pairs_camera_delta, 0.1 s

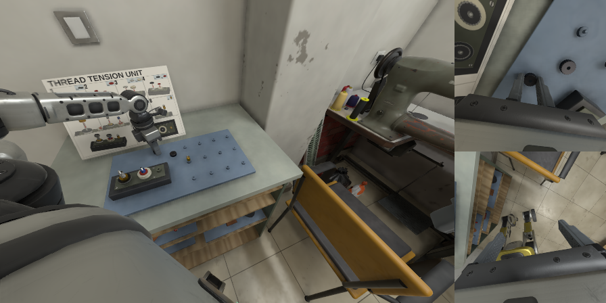R 287 93 139, 0 71 70, 87 35 -35, 110. L -289 -6 616, 0 71 71, 70 50 -50, 25. Base. Head 30 45. Camera 459, 0 -71 -71

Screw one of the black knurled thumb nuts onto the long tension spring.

L: position x=-1 y=-2 z=-12 rotation rx=+0.0 ry=-5.3 rz=-5.3 grip=-13 | base forward=+0 left=+0 turn_left=+0.0
